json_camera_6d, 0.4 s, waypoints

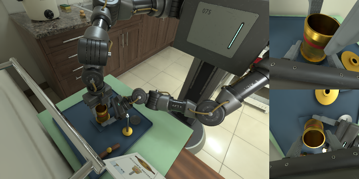R -152 91 598, -4 71 70, 66 -50 55, 63. L -157 139 646, -85 52 6, -36 -67 66, 67. Base. Camera 590, 4 -71 -70
{"right": {"position": [-0.152, 0.091, 0.598], "rotation": [-0.747, -0.489, 0.451, 0.664, -0.504, 0.553], "gripper": 0.063}, "left": {"position": [-0.157, 0.139, 0.646], "rotation": [-0.382, -0.537, -0.752, -0.356, -0.666, 0.656], "gripper": 0.067}, "base": [0.000, 0.000, 0.000]}

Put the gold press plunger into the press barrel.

{"right": {"position": [-0.152, 0.082, 0.591], "rotation": [-0.778, -0.468, 0.419, 0.625, -0.505, 0.595], "gripper": 0.072}, "left": {"position": [-0.157, 0.139, 0.646], "rotation": [-0.381, -0.533, -0.756, -0.363, -0.666, 0.652], "gripper": 0.055}, "base": [0.000, 0.000, 0.000]}
